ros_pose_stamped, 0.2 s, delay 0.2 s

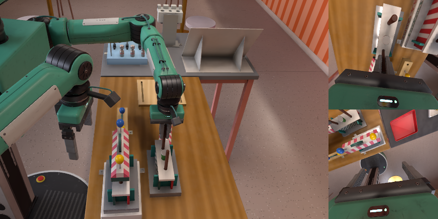R 392 -275 357, 0 0 -100, 0 -100 0, 110. L 596 -30 157, -1 0 -100, -98 -18 1, 10. Base. Camera 604 -783 890, -2 77 -63, 99 8 7
right_pose: {position: {x: 0.3921, y: -0.2749, z: 0.3573}, orientation: {x: -1.000, y: 0.000, z: 0.001, w: 0.001}}
right_gripper: {position: 0.1100}
left_pose: {position: {x: 0.5957, y: -0.0304, z: 0.1566}, orientation: {x: 0.770, y: -0.638, z: -0.003, w: 0.002}}
left_gripper: {position: 0.0098}
base: {forward: 0.0000, left: 0.0000, turn_left: 0.000}

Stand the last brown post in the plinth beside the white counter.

right_pose: {position: {x: 0.3917, y: -0.2748, z: 0.3574}, orientation: {x: -1.000, y: 0.000, z: 0.001, w: 0.000}}
left_pose: {position: {x: 0.5954, y: -0.0305, z: 0.1400}, orientation: {x: 0.770, y: -0.639, z: -0.003, w: 0.003}}
left_gripper: {position: 0.0000}
base: {forward: -0.0001, left: -0.0001, turn_left: 0.000}
